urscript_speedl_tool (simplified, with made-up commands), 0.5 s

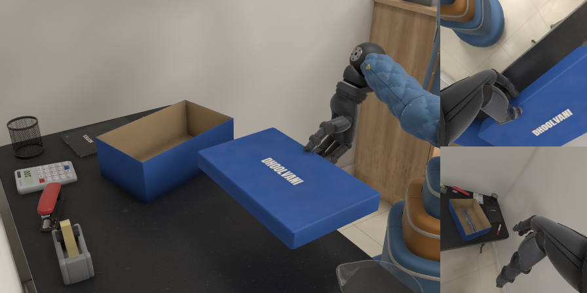R 178 203 1300, 0 100 0, -96 0 27, 96, tips 17 -13 122, 29 106 123, 6 107 125, -18 107 121. L 182 509 876, -81 40 -43, -35 -92 -19, 23, tips 17 -27 123, 25 -66 125, 6 -69 126, -14 -62 120. Camera 685, -1 49 87, 100 2 0

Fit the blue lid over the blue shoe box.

right: speedl(in_tool([0.000, 0.000, 0.000, 0.00, 0.00, 0.00]), a=5)
right: rq_move(0)
right: set_thumb([0.000, 0.000, 0.000])
right: set_index([0.000, 0.000, 0.000])
right: set_middle([0.000, 0.000, 0.000])
right: set_ring([0.000, 0.000, 0.000])
left: speedl(in_tool([-0.164, 0.093, 0.026, -0.01, -0.72, 0.31]), a=5)
left: rq_move(232)
left: set_thumb([0.003, 0.001, 0.000])
left: set_index([0.000, 0.000, 0.000])
left: set_middle([0.000, 0.002, -0.001])
left: set_ring([0.000, 0.000, 0.000])
